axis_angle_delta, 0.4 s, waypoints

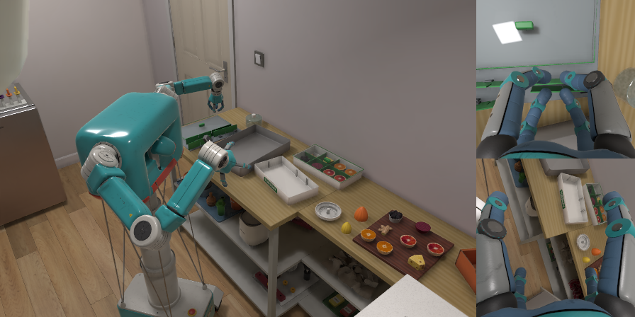R 425 -95 410, -4 77 -64, 100 3 -4, 126, tips 0 -73 123, 72 0 123, 0 72 123, -72 0 123. L 47 806 158, -18 27 -95, -4 96 28, 19, tips 0 16 123, 17 0 123, 0 -16 123, -17 0 123. Base. Camera 804 -1185 1172, -25 80 -54, 96 28 -3

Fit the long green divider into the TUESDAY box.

left position: -1.8 -5.8 -2.9; rotation: -0.99 -0.10 0.12 22.4; gripper: 2.0; thumb: 0.0 0.0 0.0; index: 0.0 0.0 0.0; middle: 0.0 0.0 0.0; ring: 0.0 0.0 0.0
base: 0.0 0.0 0.0
